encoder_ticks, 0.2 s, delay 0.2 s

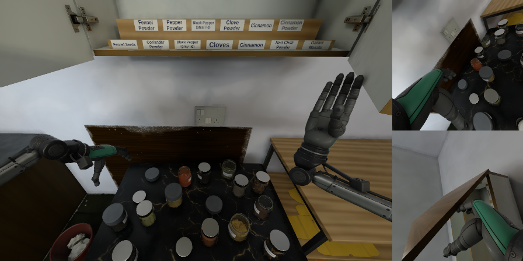R joints 28 66 -51 112 82 93 93, 392 -319 1368, -11 29 95, 67 -69 29, 96, tips 15 -13 123, 21 94 127, 4 107 125, -13 107 121, -28 104 102. L joints 11 66 -16 112 69 -58 -3, 455 303 1045, 0 0 -100, -88 47 0, 96, tips 15 20 118, 21 -114 119, 4 -114 121, -13 -114 117, -28 -111 97. Torso joints 414. Base. Head 0 36. Camera 91 0 1489, 81 0 -59, 0 -100 0
2363,2802,1471,3320,2982,3102,3111,96,15,-13,123,21,94,127,4,107,125,-13,107,121,-28,104,102,2176,2804,1869,3318,2829,1390,2018,96,15,20,118,21,-114,119,4,-114,121,-13,-114,117,-28,-111,97,414,0,0,2048,2047,2452

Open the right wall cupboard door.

2317,2919,1505,3264,3081,3201,3020,96,15,-13,123,21,96,126,4,107,125,-13,107,121,-28,104,102,2177,2805,1870,3320,2829,1388,2020,96,15,20,118,21,-114,119,4,-114,121,-13,-115,117,-28,-111,97,413,0,0,2048,2048,2452
